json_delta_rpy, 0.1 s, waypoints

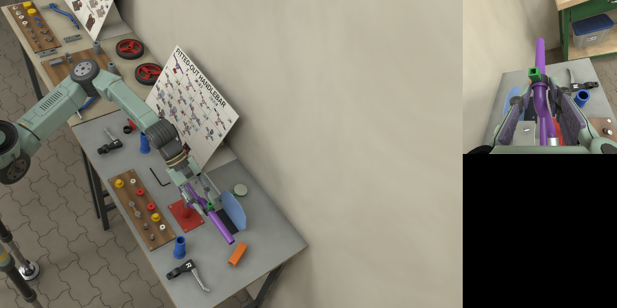R 669 -415 206, 20 -74 -64, -96 -1 -29, 31. Base. Camera 252 -907 1263, 44 45 -78, 82 -56 14

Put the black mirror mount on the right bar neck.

{"arm": {"position": {"x": -1.1, "y": 12.8, "z": 3.7}, "rotation": {"roll": 1.3, "pitch": 0.3, "yaw": 0.5}, "grip": 0.00}}
